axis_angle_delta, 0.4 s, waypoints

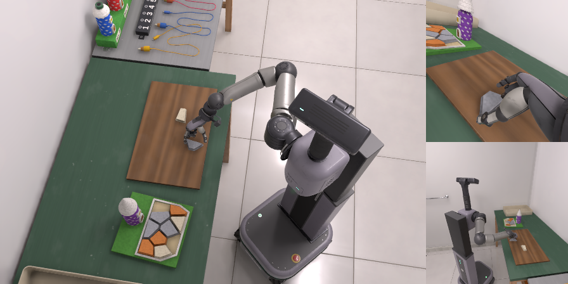R 268 -424 964, 26 41 -87, 84 -54 0, 48, tips 13 -2 104, 12 81 105, 5 36 62, -8 34 55. Base. Camera 700 300 2614, -26 -37 -89, -80 60 -1

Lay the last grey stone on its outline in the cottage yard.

position: 0.1 0.0 -1.0; gripper: 4.8; thumb: 0.0 0.0 0.0; index: 0.0 0.0 0.0; middle: 0.0 0.0 -0.1; ring: 0.0 0.0 0.0
base: 0.0 0.0 0.0
